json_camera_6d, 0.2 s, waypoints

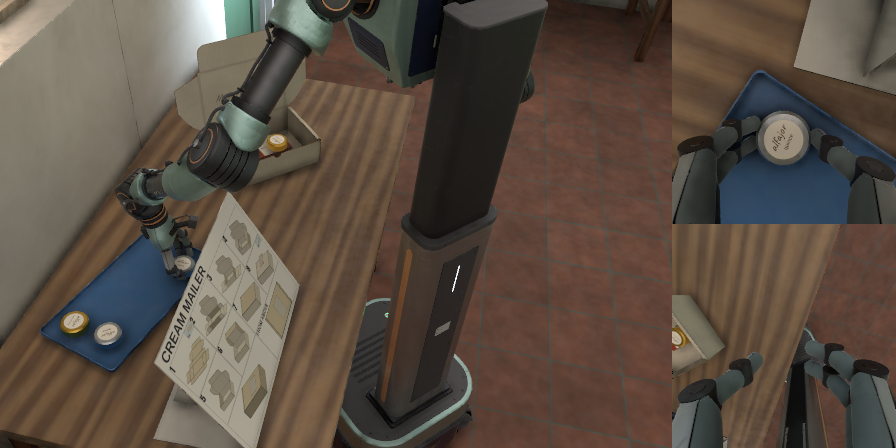R 177 -390 1773, -18 72 67, 98 5 21, 44, tips 0 -31 146, 12 30 146, -12 30 146. L -352 91 1512, 23 69 69, 5 70 -71, 52, tips 0 35 146, 12 -33 147, -12 -34 147. Base. Camera 1944, 5 -71 -70
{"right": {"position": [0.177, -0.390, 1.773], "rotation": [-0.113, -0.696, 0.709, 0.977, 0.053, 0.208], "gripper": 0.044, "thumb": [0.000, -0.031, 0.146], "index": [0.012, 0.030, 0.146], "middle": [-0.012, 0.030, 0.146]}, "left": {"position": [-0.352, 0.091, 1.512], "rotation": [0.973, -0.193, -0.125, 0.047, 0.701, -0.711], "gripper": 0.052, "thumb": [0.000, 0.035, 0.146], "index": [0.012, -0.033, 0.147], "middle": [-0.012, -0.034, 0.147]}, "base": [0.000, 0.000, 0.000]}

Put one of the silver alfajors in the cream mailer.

{"right": {"position": [0.177, -0.390, 1.773], "rotation": [-0.113, -0.695, 0.710, 0.976, 0.054, 0.209], "gripper": 0.045, "thumb": [0.000, -0.031, 0.146], "index": [0.012, 0.031, 0.146], "middle": [-0.012, 0.030, 0.146]}, "left": {"position": [-0.352, 0.091, 1.512], "rotation": [0.973, -0.193, -0.126, 0.047, 0.701, -0.711], "gripper": 0.034, "thumb": [0.000, 0.018, 0.142], "index": [0.012, -0.021, 0.144], "middle": [-0.012, -0.022, 0.145]}, "base": [0.000, 0.000, 0.000]}
